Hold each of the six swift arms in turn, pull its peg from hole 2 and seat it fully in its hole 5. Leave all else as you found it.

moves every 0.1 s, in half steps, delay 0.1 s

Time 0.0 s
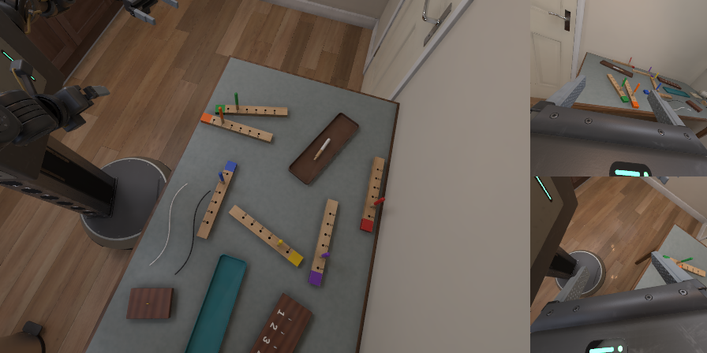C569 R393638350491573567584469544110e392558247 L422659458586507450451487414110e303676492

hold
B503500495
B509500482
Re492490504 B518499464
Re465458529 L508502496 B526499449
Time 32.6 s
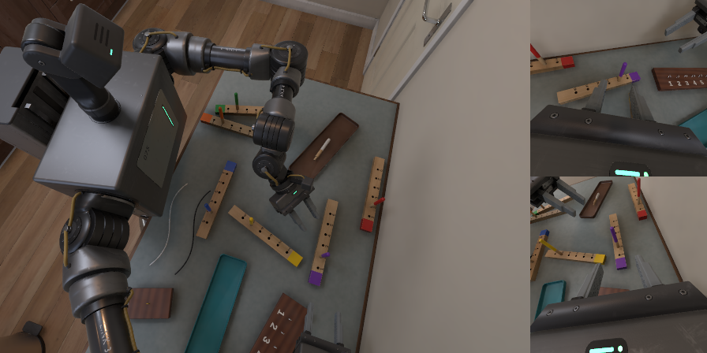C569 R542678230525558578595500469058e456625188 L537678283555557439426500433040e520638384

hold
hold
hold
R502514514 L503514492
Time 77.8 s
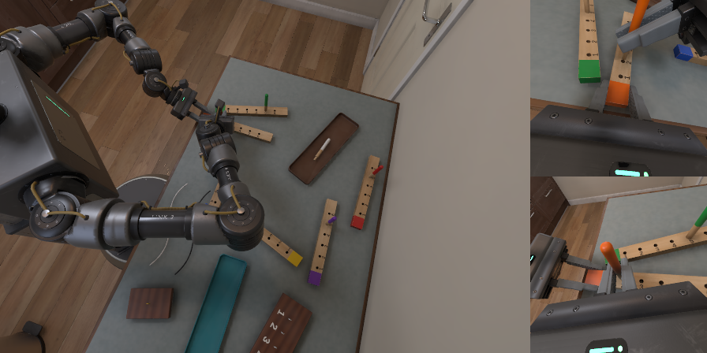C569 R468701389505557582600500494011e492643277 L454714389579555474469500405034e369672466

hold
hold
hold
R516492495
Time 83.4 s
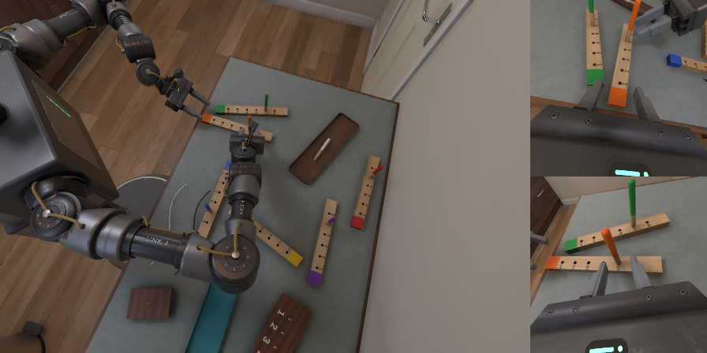C569 R494700368508557582600500490040e487642250 L453699392579557476471500404055e372652469

R519422465499516502500 L531422531502492501500
R520426470499516502500 L533426530502492501500
R519440482500512500500 L532446524
R516460492500508500500 L531468516499496502500
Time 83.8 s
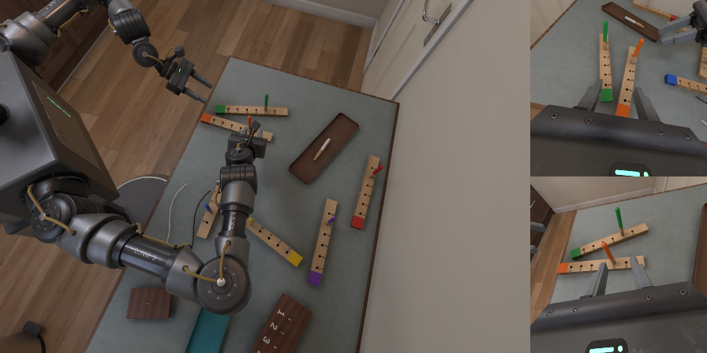C569 R498684361517557580598500479040e484634243 L459683399580557481476501403055e374637467

R511482498 L520486507
hold
L502500501
L500500500
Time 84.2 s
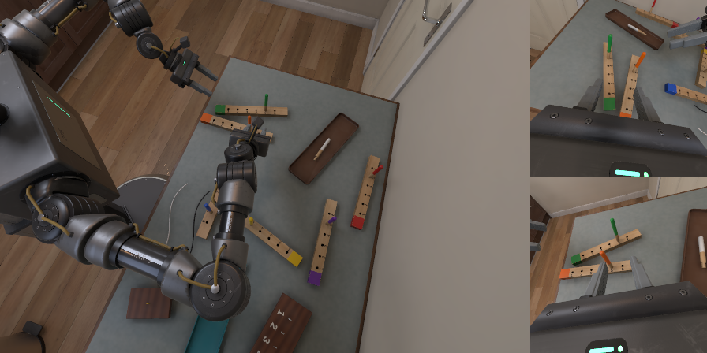C569 R500681361519557580597501476040e484633243 L463681400579558481477500403055e375636467

hold
hold
hold
hold
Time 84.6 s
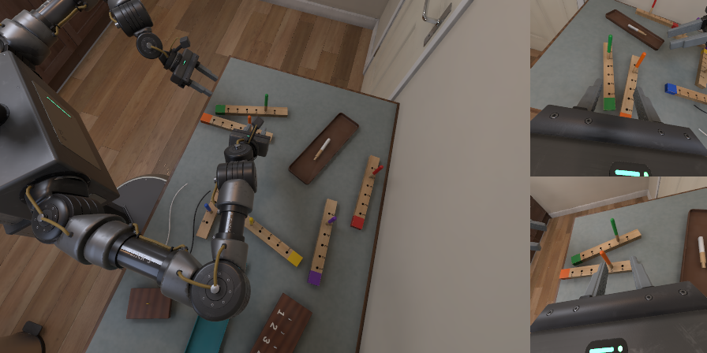C569 R500681361519557580597500476040e484633243 L463681400580558481477500403055e375636467

hold
hold
hold
hold
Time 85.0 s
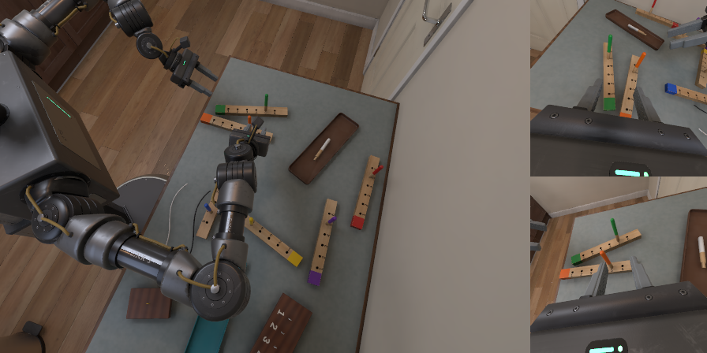C569 R500681361519557580597500476040e484633243 L463681400580558481477500403055e375636467

done
